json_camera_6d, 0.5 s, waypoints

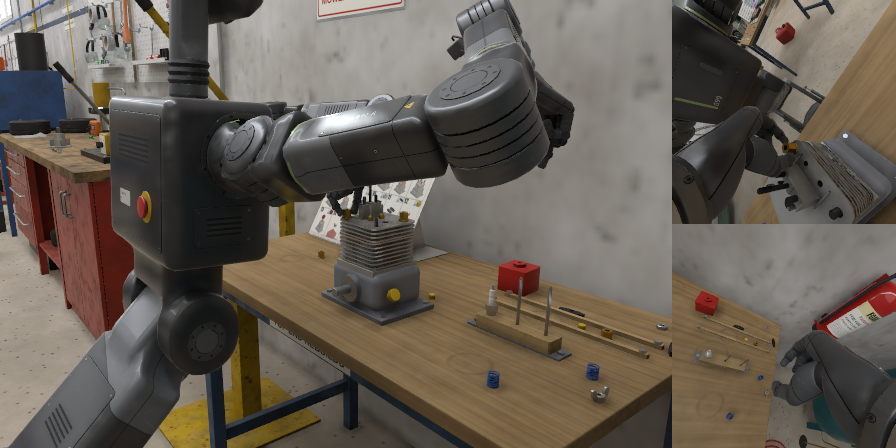R 302 -98 874, 1 97 25, 93 -10 36, 15, tips 15 26 124, 15 68 125, 6 43 74, -10 41 66, -21 40 59. L 25 -32 1203, 10 100 0, 93 -9 35, 6, tips 15 -33 124, 15 -64 125, 6 -43 65, -9 -40 58, -22 -40 52. Base. Camera 1233, -1 -97 -24
{"right": {"position": [0.302, -0.098, 0.874], "rotation": [-0.373, -0.227, 0.900, 0.928, -0.099, 0.359], "gripper": 0.015, "thumb": [0.015, 0.026, 0.124], "index": [0.015, 0.068, 0.125], "middle": [0.006, 0.043, 0.074], "ring": [-0.010, 0.041, 0.066], "little": [-0.021, 0.040, 0.059]}, "left": {"position": [0.025, -0.032, 1.203], "rotation": [-0.351, 0.032, 0.936, 0.931, -0.094, 0.352], "gripper": 0.006, "thumb": [0.015, -0.033, 0.124], "index": [0.015, -0.064, 0.125], "middle": [0.006, -0.043, 0.065], "ring": [-0.009, -0.040, 0.058], "little": [-0.022, -0.040, 0.052]}, "base": [0.000, 0.000, 0.000]}

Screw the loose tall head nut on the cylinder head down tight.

{"right": {"position": [0.302, -0.099, 0.874], "rotation": [-0.373, -0.228, 0.900, 0.928, -0.099, 0.359], "gripper": 0.015, "thumb": [0.015, 0.026, 0.124], "index": [0.015, 0.067, 0.125], "middle": [0.006, 0.043, 0.074], "ring": [-0.010, 0.041, 0.066], "little": [-0.021, 0.040, 0.059]}, "left": {"position": [0.024, -0.033, 1.203], "rotation": [-0.898, 0.168, 0.408, 0.365, -0.233, 0.901], "gripper": 0.011, "thumb": [0.015, -0.027, 0.124], "index": [0.015, -0.067, 0.125], "middle": [0.006, -0.042, 0.069], "ring": [-0.009, -0.040, 0.062], "little": [-0.022, -0.040, 0.056]}, "base": [0.000, 0.000, 0.000]}
